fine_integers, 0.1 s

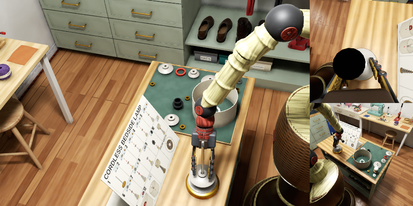R 478 244 110, -2 43 -90, 100 5 0, 47. Base. Camera 385 994 1383, 21 -63 -75, -97 -21 -9
47809,24391,10982,-19221,-20157,-4405,4701,0,0,0

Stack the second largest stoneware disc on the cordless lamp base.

47852,24039,11121,-19216,-20151,-4412,4723,-9,3,0
